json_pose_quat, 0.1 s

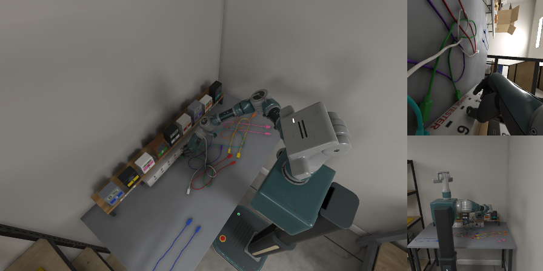R 567 -37 58, 59 48 -64, -63 78 0, 18, tips 15 24 125, 15 70 125, 6 43 74, -10 40 66, -21 39 60. Base. Camera 120 353 1119, 34 -44 -83, -79 -61 0
{"arm": {"position": [0.567, -0.037, 0.058], "rotation": [0.397, -0.302, 0.855, 0.142], "gripper": 0.018, "thumb": [0.015, 0.024, 0.125], "index": [0.015, 0.070, 0.125], "middle": [0.006, 0.043, 0.074], "ring": [-0.010, 0.040, 0.066], "little": [-0.021, 0.039, 0.060]}, "base": [0.000, 0.000, 0.000]}

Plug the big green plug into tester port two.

{"arm": {"position": [0.566, -0.037, 0.058], "rotation": [0.397, -0.304, 0.854, 0.143], "thumb": [0.015, 0.023, 0.125], "index": [0.015, 0.069, 0.125], "little": [-0.021, 0.039, 0.059]}}
